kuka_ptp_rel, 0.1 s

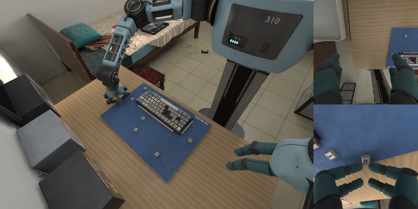R joints 89 57 -115 80 -97 75 -135, 489 -433 21, -9 -24 -97, 94 -33 0, 10, tips 19 -13 108, 19 13 107, -19 12 107, -19 -13 107. L joints 113 40 -98 82 -74 99 -48, 524 211 296, 0 0 -100, 0 -100 0, 112, tips 19 66 131, 19 -66 131, -19 -66 131, -19 66 131. Torso joints 690. Base. Camera 682 110 606, -40 -47 -79, -68 73 -9

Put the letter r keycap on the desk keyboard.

R: GRIP(9.3)
R: SET_thumb({thumb_x 0.0, thumb_y -1.2, thumb_z 2.5})
R: SET_index({index_x 0.0, index_y 3.1, index_z 2.2})
R: SET_middle({middle_x 0.0, middle_y 3.1, middle_z 2.2})
R: SET_ring({ring_x 0.0, ring_y -3.1, ring_z 2.2})
